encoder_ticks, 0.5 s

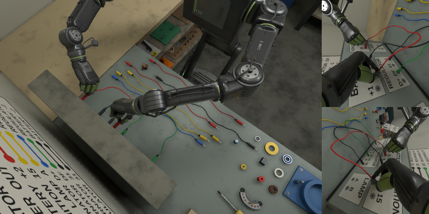R joints 93 36 -91 60 121 -50 -91, 674 -184 205, 60 1 -80, -3 100 -1, 0, tips 17 37 123, 17 52 124, 7 44 65, -10 40 58, -21 41 53. L joints 94 17 -94 57 111 -41 -73, 676 7 205, 61 -3 -79, 5 100 0, 0, tips 17 -39 124, 17 -53 124, 6 -44 70, -10 -41 62, -21 -40 56. Torso joints 456. Base. Camera 732 302 922, -26 -27 -93, -64 77 -5
3106,2458,1009,2729,3429,1477,1009,0,17,37,123,17,52,124,7,44,65,-10,40,58,-21,41,53,3117,2239,978,2699,3315,1578,1217,0,17,-39,124,17,-53,124,6,-44,70,-10,-41,62,-21,-40,56,456,0,0,2048

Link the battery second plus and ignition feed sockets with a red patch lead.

3096,2431,1020,2670,3436,1473,975,0,16,52,118,19,39,118,7,45,63,-11,42,57,-21,41,52,3103,2218,992,2642,3325,1572,1177,0,16,-47,122,17,-48,123,6,-43,68,-10,-40,60,-21,-40,56,456,0,0,2048
